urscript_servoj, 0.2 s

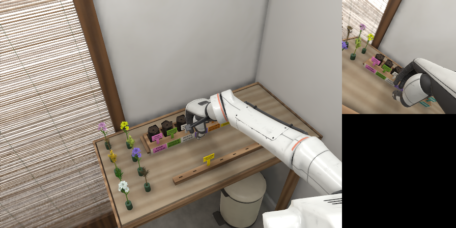R joints -8 -11 116 -16 39 -2, 587 84 138, 8 0 -100, 100 6 8, 15, tips 21 48 176, 34 85 178, 9 85 178, -14 57 94, -30 56 84. Torso joints 341. Base. Camera -79 356 918, 70 -19 -68, -33 -94 -8
servoj([-0.1434, -0.1887, 2.0186, -0.2833, 0.6882, -0.0279])
rq_move(227)
set_thumb([0.021, 0.048, 0.176])
set_index([0.034, 0.085, 0.178])
set_middle([0.009, 0.085, 0.178])
set_ring([-0.014, 0.057, 0.094])
set_little([-0.030, 0.056, 0.084])
set_torso([0.341])
set_base([0.000, 0.000, 0.0000])

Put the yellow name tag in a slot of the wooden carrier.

servoj([-0.1414, -0.3121, 2.1228, -0.2758, 0.7516, -0.0740])
rq_move(226)
set_ring([-0.014, 0.057, 0.093])
set_little([-0.030, 0.056, 0.083])
